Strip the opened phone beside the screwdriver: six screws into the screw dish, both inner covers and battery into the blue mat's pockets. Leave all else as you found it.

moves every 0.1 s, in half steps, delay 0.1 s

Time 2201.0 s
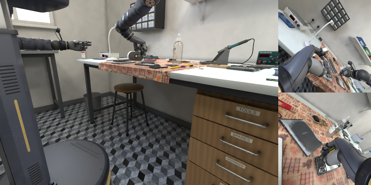C517 R502508503516599503596484523002t513538624i524558626m506553625r490542559l478541553e512439430 L403486529597500475475500403035t515478624i524428625m506428625r490460566l478461559e312483448

hold
hold
Rt501505499i499494498m501501500
Rt500504499l500500501
Rr500500501
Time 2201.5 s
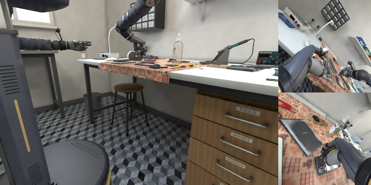C517 R502508503516599503596484523003t513538624i525557626m506553625r490542557l478541552e512439430 L403486529597500475475500403035t515478624i524428625m506428625r490460566l478461559e312483448

Ri498495498l501499501
Rt501503499
Rr500499501l501499501
hold
Rt501505499
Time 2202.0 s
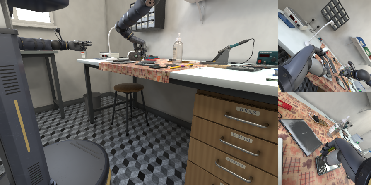C517 R502507503516599503596484523003t513537624i524558626m506554625r490542559l479540554e512439430 L403486529597500475475500403035t515478624i524428625m506428625r490460566l478461559e312483448

Rt501506498i498493498m500499500r500501499l500501499
Rr500501498
Rl500501498
Ri499494498
R499502497t501505499
R499504497t501504499l501500501
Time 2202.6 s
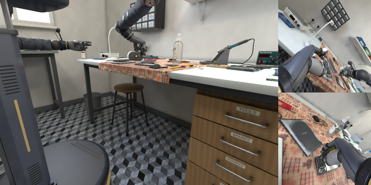C517 R502507503516599503596484523003t513538624i524558626m506553625r490542557l478541552e512439430 L403486529597500475475500403035t515478624i524428625m506428625r490460566l478461559e312483448

R500506500
hold
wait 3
Rm500501500r500500501
hold
hold
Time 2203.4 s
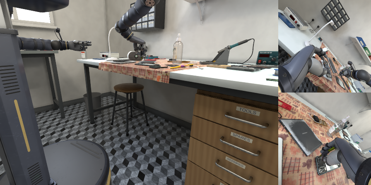C517 R502508502516599504596483523003t513538624i525557626m506553625r490542558l479541553e512439430 L403486529597500475475500403035t515478624i524428625m506428625r490460566l478461559e312483448

R500502500t501505498i498494498m500499500
R500498500t501507498i498493498r500500499
R499498497l500500499
Rr500500498
Rt501504499i498494498m500500499r500500499
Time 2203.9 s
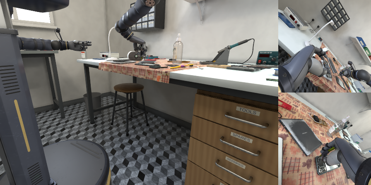C517 R502507502516599503596484523002t513538624i525557626m506553625r490542558l479541553e512439430 L403486529597500475475500403035t515478624i524428625m506428625r490460566l478461559e312483448

Rt501503499i498495498m500501500r500500501
R499504502t501502499l501499501
R499506502i499495498r500499502l501499502
R500504500t501504499
Rt501508498i499493498m500499500
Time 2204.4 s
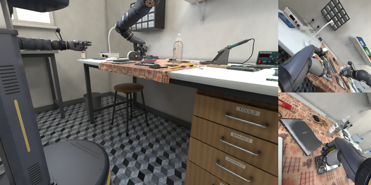C517 R502508502516599503596484523003t513537624i524557626m506553624r490542559l479540553e511440430 L403486529597500475475500403035t515478624i524428625m506428625r490460566l478461559e312483448

Rt502511497i498492497m500497499r500501498l500501499
Rt502512496i498491497m500496498l500501498
Rm500497498
Rt502509497i498492497m500498499r499501498l500501498
Rt502507498i498493498m500499500
hold
Rt502506498
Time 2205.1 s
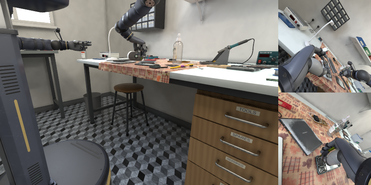C517 R502508502516599503596484523002t513538624i525557626m506553625r490543556l478542551e511440430 L403486529597500475475500403035t515478624i524428625m506428625r490460566l478461559e312483448

Rt501505498i498494497m500500499
Rt501504499i498494498r500500501l500499501
Rt501503499i498495498m500501500r500499502l501499502
Rt502506498i498494498m500499500
Rt502511496i498491497m500497499
R500500500t502513496r500500499l500500499
R500496500i498490496m500496498r500501498
Rt502510497i498491497m500497499l500501499
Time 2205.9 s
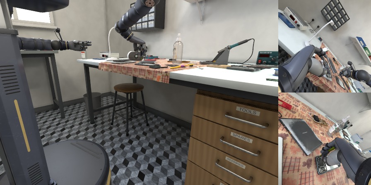C517 R502508502516599503596484523002t513538623i524557626m506553624r490542558l478541553e512440430 L403486529597500475475500403035t515478624i524428625m506428625r490460566l478461559e312483448

Rt502507498i498492498m500499500l500501499
R502498501t502506498i498493498
Rt502505499m501500500
Rt502503499i499494498r500499501l501499501
Ri499495498r500499502l501499502
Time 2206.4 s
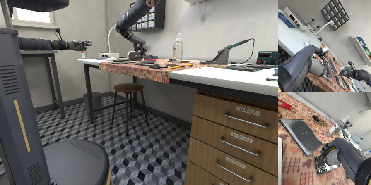C517 R502507502516599503596484523003t513538624i524557626m506553625r490543556l478542551e512439430 L403486529597500475475500403035t515478624i524428625m506428625r490460566l478461559e312483448

R500502500t501503499m500501500r500499503l501499503
R500504500t501502499r500499503
R500506500t501504499l501499502
Rt501505499m500500501
Rt502509497i498493497m500498499r500500499l500500499
Rt502511496i498492497m500497499r500501498
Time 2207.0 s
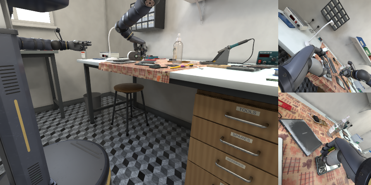C517 R502508503516599504596484523003t513537624i525557626m506553625r490541560l479540555e512440430 L403486529597500475475500403035t515478624i524428625m506428625r490460566l478461559e312483448

Rt502509497m500498499r500501497l500501498
Rt502510497l500501498
Rt502511497m500498499r500501498
hold
hold
Rt502508497l500501499
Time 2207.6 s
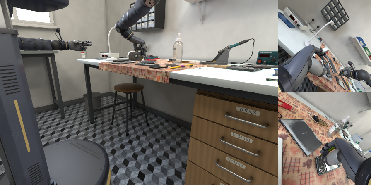C517 R502508503516599504596484523002t513538624i525557626m506553624r490543557l478541552e512440430 L403486529597500475475500403035t515478624i524428625m506428625r490460566l478461559e312483448

Rt502507498i498493498m500499500
Rt502505498i498494498
Rm501500500l501499501
Rt502504499r500500501
R500504500t501506499l501499502
R500502500t501508498i498493498m500499500l500500501
Rr500500499l500501500
R500500500t501507498
Rt501505499i499494498m500501500l501500500
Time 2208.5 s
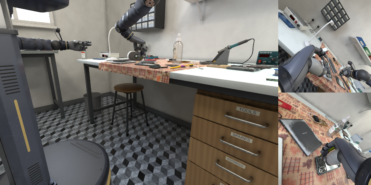C517 R502507503516599503596484523002t513538624i524557626m507553625r490543557l478542552e511440430 L403486529597500475475500403035t515478624i524428625m506428625r490460566l478461559e312483448

R500498500t501503499i499495498r500499501l501499501
Rt501502499r500499503l501499502
R500498500t502501499i499496498r500499503l500499503
R500496500i499496499r500499503
Rt501504499i498495499
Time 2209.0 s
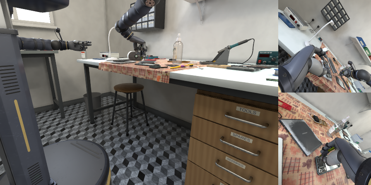C517 R502507503516599503596484523004t514537624i525558626m506553625r490542560l478540554e512439430 L403486529597500475475500403035t515478624i524428625m506428625r490460566l478461559e312483448

Rt501508498i498493498m500499499r499500500l501500500
Rt501510497i498492497m500498499r500501498l501501498
Rt501509497r500501497
Rt501507498i498493498l500500498
Ri498494498r500501498l500500498
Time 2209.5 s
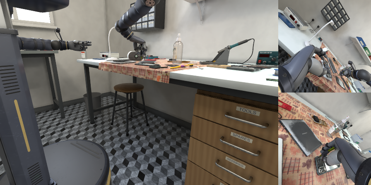C517 R502507503516599503596484523002t514538624i525557626m506553624r490542559l479541553e512439430 L403486529597500475475500403035t515478624i524428625m506428625r490460566l478461559e312483448

Rm500499500
Rt502506499
Rt502505499
Rt501504499i499495498m500500499r500500501l500500501
Rt501503499m500501500r500499502l500500502
